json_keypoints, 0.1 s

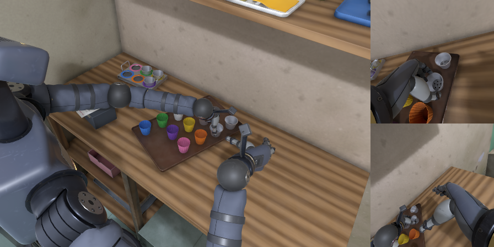R 575 -254 267, 45 76 -47, 81 -57 -14, 96, tips 15 -12 123, 21 106 124, 4 106 125, -13 107 122, -28 104 102. L 702 -18 47, 13 -17 -98, -78 -63 0, 35, tips 15 -12 125, 15 -82 126, 6 -43 73, -10 -40 65, -21 -39 59. Base. Camera 92 -531 863, 45 53 -71, 78 -62 3
{"right": {"points": [521.2, -344.8, 323.1, 528.4, -220.7, 274.9, 622.5, -286.7, 258.9], "thumb": [14.9, -12.0, 123.1], "index": [21.1, 105.6, 124.2], "middle": [3.9, 106.3, 125.3], "ring": [-12.6, 106.7, 121.6], "little": [-28.2, 104.4, 102.2]}, "left": {"points": [685.9, 2.0, 164.0, 680.2, -35.6, 46.9, 723.0, -0.8, 46.6], "thumb": [14.7, -12.4, 124.6], "index": [14.8, -81.7, 125.6], "middle": [6.2, -43.5, 73.0], "ring": [-10.0, -40.0, 64.9], "little": [-21.2, -39.1, 58.5]}, "base": [0.0, 0.0, 0.000]}

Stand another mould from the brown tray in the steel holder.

{"right": {"points": [521.1, -344.7, 323.2, 528.4, -220.6, 275.0, 622.4, -286.6, 259.0]}, "left": {"points": [685.8, 2.2, 164.0, 681.6, -34.3, 46.9, 721.4, -1.9, 46.7], "thumb": [14.7, -15.5, 124.6], "index": [14.9, -79.6, 125.6], "middle": [6.2, -43.4, 71.7], "ring": [-9.8, -40.5, 63.7], "little": [-20.9, -39.9, 57.5]}}
